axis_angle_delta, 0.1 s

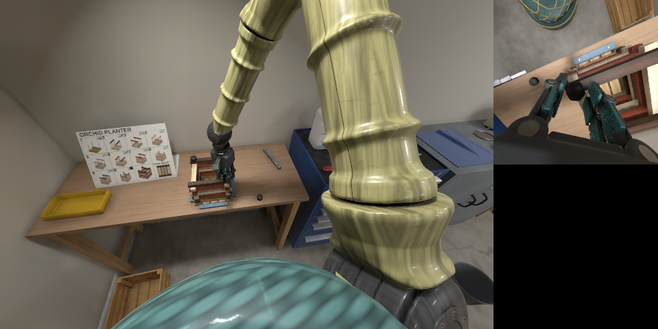R 619 -187 184, 0 -1 -100, 85 53 0, 40. Base. Head -27 46. Camera 122 -38 782, 62 -31 -72, -45 -89 0

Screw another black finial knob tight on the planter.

position: 0.0 0.1 -0.1; rotation: 0.00 0.00 1.00 28.5
base: 0.0 0.0 0.0
